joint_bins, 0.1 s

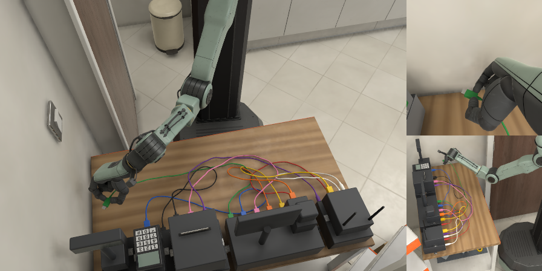R joints 28 44 72 -35 -86 87, 707 -456 94, 41 -18 -89, -38 -92 1, 4, tips 22 39 128, 24 70 131, 8 55 76, -14 52 67. Torso joints 573. Base. Camera 1149 -178 1108, -55 4 -84, 9 100 -2

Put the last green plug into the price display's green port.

129 129 129 136 134 115 0 128 128 128 128 126 127 128 128 128 128 128 129 128 128 128 128
